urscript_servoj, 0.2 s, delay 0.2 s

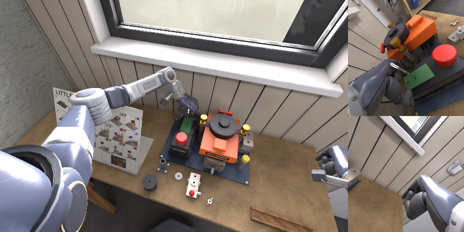R joints 98 68 -106 116 18 -37 53, 483 -365 188, 41 -6 -91, 91 -10 41, 0, tips 21 44 80, 17 48 125, 6 44 74, -10 40 66, -22 38 60. L joints 26 72 -87 46 112 -68 -79, 588 114 97, 0 0 -100, -3 100 0, 33, tips 16 -14 109, 16 -80 110, 6 -43 72, -10 -41 62, -22 -40 56. Torso joints 617. Base. Camera 107 24 687, 61 21 -76, 32 -95 0
servoj([1.7147, 1.1851, -1.8531, 2.0303, 0.3139, -0.6517, 0.9185]) # right
rq_move(255) # right
set_thumb([0.021, 0.044, 0.080]) # right
set_index([0.017, 0.048, 0.125]) # right
set_middle([0.006, 0.044, 0.074]) # right
set_ring([-0.010, 0.040, 0.066]) # right
set_little([-0.022, 0.038, 0.060]) # right
servoj([0.4534, 1.2545, -1.5265, 0.7982, 1.9599, -1.1824, -1.3728]) # left
rq_move(168) # left
set_thumb([0.016, -0.014, 0.109]) # left
set_index([0.016, -0.080, 0.110]) # left
set_middle([0.006, -0.043, 0.072]) # left
set_ring([-0.010, -0.041, 0.062]) # left
set_little([-0.022, -0.040, 0.056]) # left
set_torso([0.617])
set_base([0.000, 0.000, 0.0000])

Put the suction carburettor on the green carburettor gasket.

set_middle([0.006, 0.044, 0.075]) # right
servoj([0.4923, 1.3836, -1.4951, 0.9030, 1.9901, -1.2619, -1.2509]) # left
rq_move(167) # left
set_index([0.015, -0.080, 0.110]) # left
set_middle([0.006, -0.043, 0.074]) # left
set_ring([-0.010, -0.041, 0.066]) # left
set_little([-0.022, -0.040, 0.058]) # left
set_base([0.000, 0.000, -0.0002])
